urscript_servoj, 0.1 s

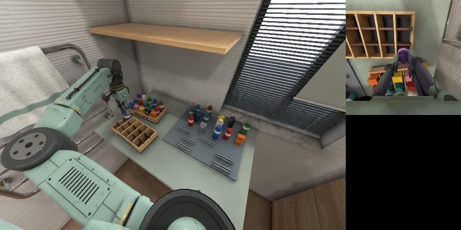R joints -86 99 82 80 -98 -99 25, 640 409 109, 0 0 -100, 36 93 0, 20. Torso joints 551. Base. Camera 235 22 545, 70 19 -69, 26 -96 0
servoj([-1.4924, 1.7277, 1.4285, 1.4035, -1.7037, -1.7346, 0.4297])
rq_move(212)
set_torso([0.551])
set_base([0.000, 0.000, 0.0000])

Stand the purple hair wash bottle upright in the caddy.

rq_move(191)
set_base([0.000, 0.000, -0.0001])
